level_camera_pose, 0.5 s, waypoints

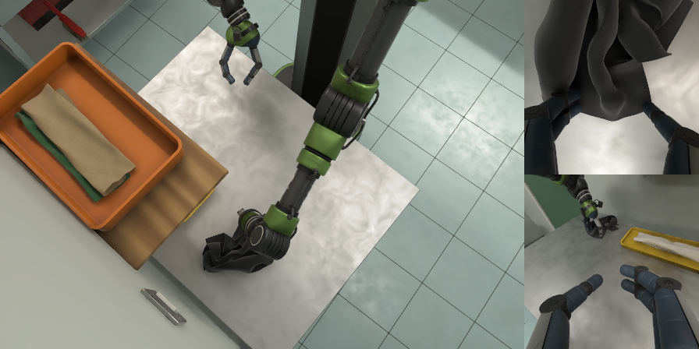R -68 1133 610, -10 54 -83, -99 0 12, 24, tips 0 -21 145, 12 20 146, -12 20 147. L -26 1303 211, 1 100 -2, -58 2 81, 85, tips 0 52 145, 12 -50 147, -12 -50 147. Base. Camera 2141, 0 96 28, 100 0 0
R483783402490554417401500512024t500500500i500500500m500500500 L494826303501600498442502581085t500500500i500500500m500500500 B500500500

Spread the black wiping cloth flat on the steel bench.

Ri500501500m500499499 L494826303501600498442503581074t500496500i500503500m500503500
